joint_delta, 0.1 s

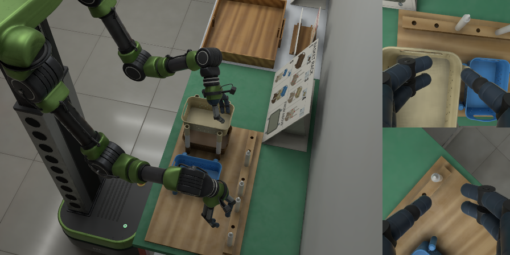R joints 13 24 93 -153 81 -64, 682 -333 1092, 24 -22 -95, -67 -75 0, 34, tips 0 -26 145, 12 25 147, -12 25 146. L joints -8 15 109 41 -93 105, 600 69 1121, 37 -8 -93, 0 -100 9, 34, tips 0 26 145, 12 -25 147, -12 -25 147. Torso joints 771. Base. Camera 762 -953 2483, -16 56 -81, 97 26 -1

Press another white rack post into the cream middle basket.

R500513448514467460500t500500500i500500500m500500501 L432558396452563499501t500501500i500500500m500500500 B500500500
